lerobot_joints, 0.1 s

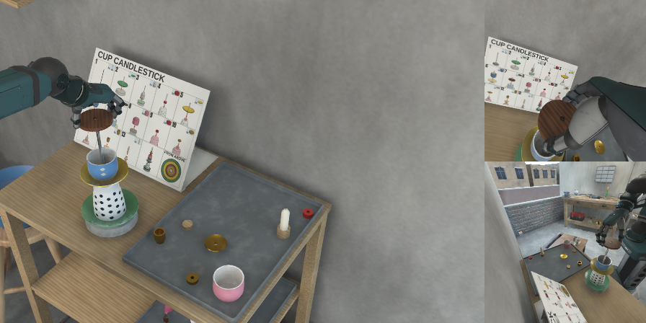R joints -40 2 100 38 30, 454 369 336, -10 32 -94, 96 28 0, 74, tips 15 3 125, 22 91 126, 4 92 125. Torso joints 501. Base. Camera 332 -766 1121, 31 70 -64, 92 -38 3
{"j1.pos": -39.9, "j2.pos": 1.6, "j3.pos": 99.9, "j4.pos": 37.5, "j5.pos": 30.3, "grip.pos": 77, "thumb_x.pos": 15.4, "thumb_y.pos": 2.8, "thumb_z.pos": 124.6, "index_x.pos": 21.8, "index_y.pos": 91.4, "index_z.pos": 125.9, "middle_x.pos": 4.1, "middle_y.pos": 91.6, "middle_z.pos": 125.5, "t1.pos": 501.1, "forward.pos": 0.0, "left.pos": 0.0, "turn_left.pos": 0.0}

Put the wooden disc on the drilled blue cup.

{"j1.pos": -39.9, "j2.pos": 2.0, "j3.pos": 102.0, "j4.pos": 35.2, "j5.pos": 30.3, "grip.pos": 61, "thumb_x.pos": 16.3, "thumb_y.pos": 20.0, "thumb_z.pos": 124.5, "index_x.pos": 21.1, "index_y.pos": 80.3, "index_z.pos": 126.7, "middle_x.pos": 3.8, "middle_y.pos": 84.4, "middle_z.pos": 125.3, "t1.pos": 501.1, "forward.pos": 0.0, "left.pos": 0.0, "turn_left.pos": 0.0}
